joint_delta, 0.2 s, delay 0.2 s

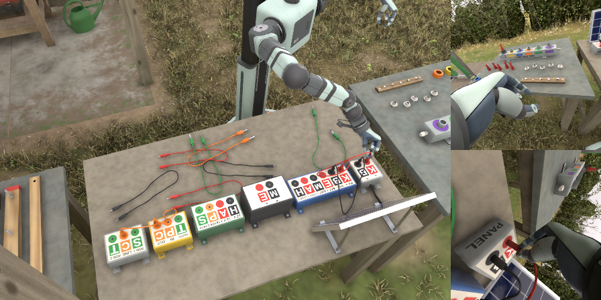R joints 104 33 53 87 31 25 -111, 654 -224 93, 48 -56 -68, 62 76 -19, 0, tips 9 32 105, 13 47 106, 5 38 52, -8 36 47. L joints 169 20 -67 127 -56 -24 -23, 343 377 251, 7 -54 -84, -99 -12 0, 14, tips 13 -20 104, 13 -58 105, 6 -37 62, -9 -34 55. Torso joints 714. Base. Camera 761 -1200 1238, -39 43 -81, 74 67 0

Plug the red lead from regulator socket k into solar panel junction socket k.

R515489499491534469511500t505522491i504480491m500500500r500500500 L503498497500499497501499t500500500i500500500m499500500r500500500 T499 B500500500
